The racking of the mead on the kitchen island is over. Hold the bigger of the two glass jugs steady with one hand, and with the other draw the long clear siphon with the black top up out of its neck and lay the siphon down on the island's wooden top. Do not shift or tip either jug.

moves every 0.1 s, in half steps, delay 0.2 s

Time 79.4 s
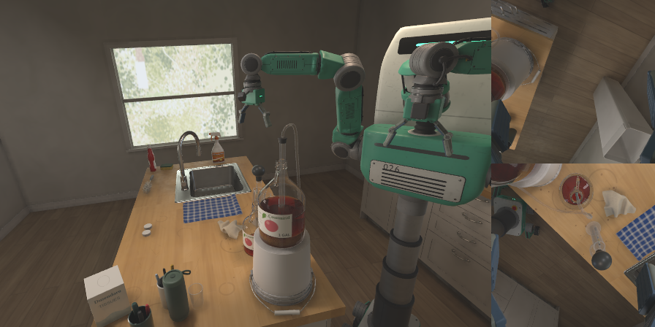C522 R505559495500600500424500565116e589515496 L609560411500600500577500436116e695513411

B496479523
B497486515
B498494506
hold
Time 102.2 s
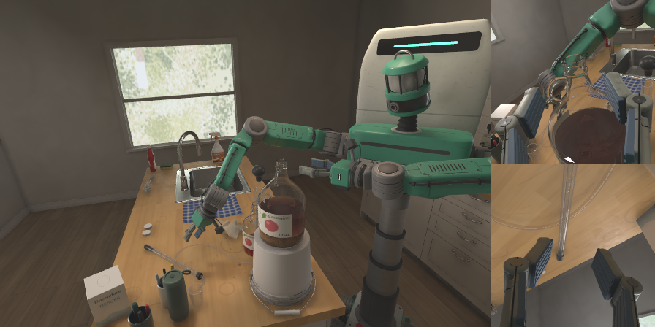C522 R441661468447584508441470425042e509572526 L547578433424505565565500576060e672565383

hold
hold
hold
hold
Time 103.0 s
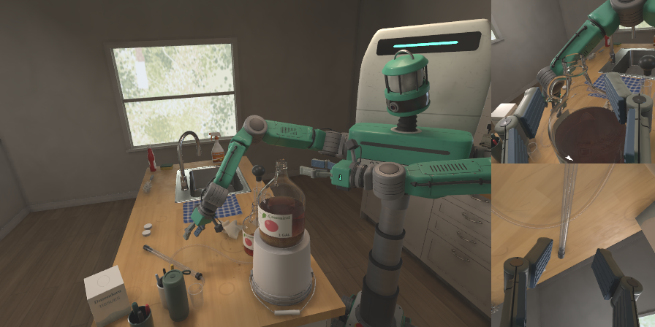C522 R441660469447584508441470425042e509570527 L547578433424505565565500576060e672565382

hold
hold
hold
hold
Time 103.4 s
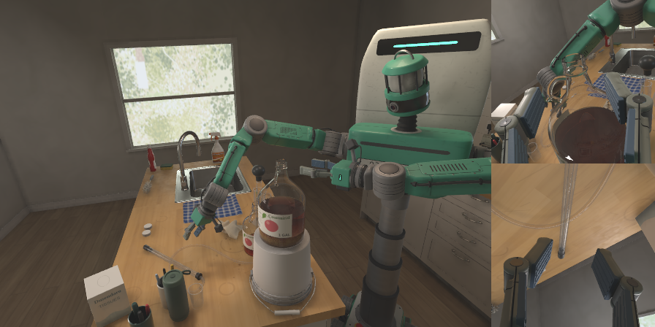C522 R441660469447584508441470425042e509570527 L547578433424505565565500576060e672565382

hold
hold
hold
hold
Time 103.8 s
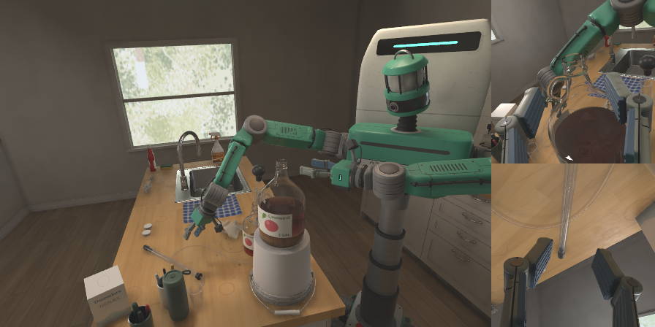C522 R441660469447584508441470425042e509570527 L547578433424505565565500576060e672565382

hold
hold
hold
hold
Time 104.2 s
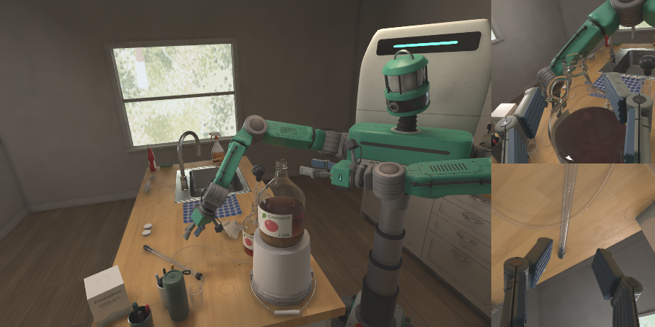C522 R441660469447584508441470425042e509570527 L547578433424505565565500576060e672565382

done
